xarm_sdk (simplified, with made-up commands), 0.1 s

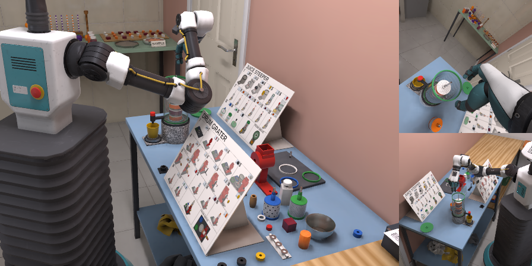R 458 -345 345, 3 1 -100, 72 69 3, 65, tips 15 7 124, 23 85 125, 6 89 126, -10 41 66, -22 40 59. Base. Camera -1059 -759 822, 87 19 -45, 24 -97 4
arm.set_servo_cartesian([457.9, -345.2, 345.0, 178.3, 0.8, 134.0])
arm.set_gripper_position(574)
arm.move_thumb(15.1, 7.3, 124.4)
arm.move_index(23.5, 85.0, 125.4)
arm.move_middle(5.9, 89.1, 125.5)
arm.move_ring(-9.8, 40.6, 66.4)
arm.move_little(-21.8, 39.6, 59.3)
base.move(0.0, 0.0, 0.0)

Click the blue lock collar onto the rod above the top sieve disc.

arm.set_servo_cartesian([467.1, -390.9, 335.3, 178.3, 0.7, 130.8])
arm.set_gripper_position(378)
arm.move_thumb(15.1, 20.0, 124.4)
arm.move_index(23.5, 74.0, 125.3)
arm.move_middle(5.9, 77.3, 125.5)
arm.move_ring(-9.8, 40.6, 66.5)
arm.move_little(-21.6, 39.6, 59.4)
base.move(-0.1, 0.0, 0.0)
